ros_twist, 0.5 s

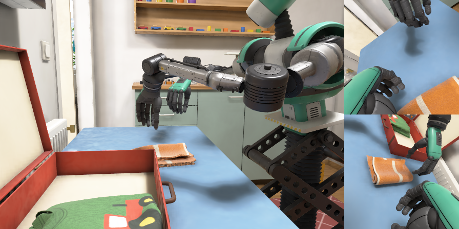R 442 -121 140, 0 0 -100, 64 77 0, 23, tips 15 28 124, 21 65 125, 4 65 125, -13 66 121, -28 68 109. L 570 45 118, -1 7 -100, -16 98 7, 55, tips 15 -12 124, 21 -82 125, 4 -82 125, -13 -82 122, -28 -84 110. Base. Camera 630 948 304, -13 -98 -17, -99 13 1

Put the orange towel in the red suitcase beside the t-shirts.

right_twist: {linear: {x: 0.000, y: 0.000, z: 0.000}, angular: {x: 0.00, y: 0.00, z: 0.00}}
right_gripper: {position: 0.023}
right_thumb: {thumb_x: 0.000, thumb_y: 0.000, thumb_z: 0.000}
right_index: {index_x: 0.000, index_y: 0.000, index_z: 0.000}
right_middle: {middle_x: 0.000, middle_y: 0.000, middle_z: 0.000}
right_ring: {ring_x: 0.000, ring_y: 0.000, ring_z: 0.000}
right_little: {little_x: 0.000, little_y: 0.000, little_z: 0.000}
left_twist: {linear: {x: -0.016, y: -0.034, z: -0.055}, angular: {x: 0.13, y: 0.02, z: -0.05}}
left_gripper: {position: 0.056}
left_thumb: {thumb_x: 0.000, thumb_y: 0.000, thumb_z: 0.000}
left_index: {index_x: 0.000, index_y: 0.000, index_z: 0.000}
left_middle: {middle_x: 0.000, middle_y: 0.000, middle_z: 0.000}
left_ring: {ring_x: 0.000, ring_y: 0.000, ring_z: 0.000}
left_little: {little_x: 0.000, little_y: 0.000, little_z: 0.000}
cmd_vel: {linear: {x: 0.000, y: 0.000}, angular: {z: 0.000}}
